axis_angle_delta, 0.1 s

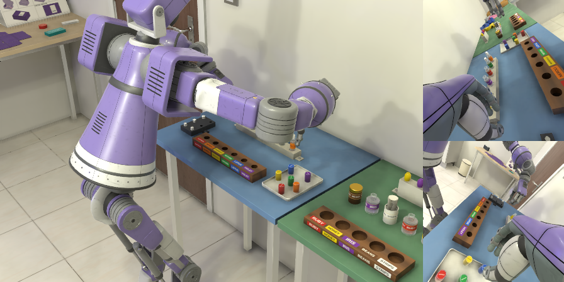R 364 -314 993, 0 0 -100, 10 100 0, 26, tips 15 26 124, 23 67 125, 6 67 125, -10 40 66. L 439 127 925, 0 0 -100, -34 94 0, 22, tips 15 -28 124, 24 -65 125, 6 -66 125, -10 -40 66. Base. Camera -742 -1316 1868, 53 68 -51, 78 -63 -3

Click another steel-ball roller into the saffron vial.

right position: 0.0 0.0 0.0; gripper: 2.6; thumb: 0.0 0.0 0.0; index: 0.0 0.0 0.0; middle: 0.0 0.0 0.0; ring: 0.0 0.1 0.0
left position: -1.2 5.1 -0.5; rotation: 0.51 0.86 0.01 0.2; gripper: 2.3; thumb: 0.0 0.0 0.0; index: 0.0 0.0 0.0; middle: 0.0 0.0 0.0; ring: 0.0 0.0 0.0
base: 0.0 0.0 0.0
